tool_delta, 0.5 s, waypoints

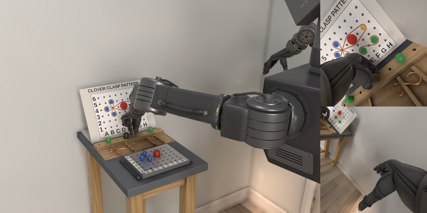R 478 345 1289, 0 100 0, -67 0 74, 81, tips 13 -10 103, 18 89 104, 3 90 105, -11 90 102, -24 88 86. L -101 561 1189, 0 100 0, 53 0 -85, 4, tips 13 -32 105, 20 -48 105, 5 -49 105, -8 -34 52, -18 -34 47. Base. Camera 1378, 0 35 94, 100 -1 0

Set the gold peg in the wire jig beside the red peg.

R500500500500500500500 L511571461500500500496t501488496i499505498m500506498r500500496l500500497 B500500500
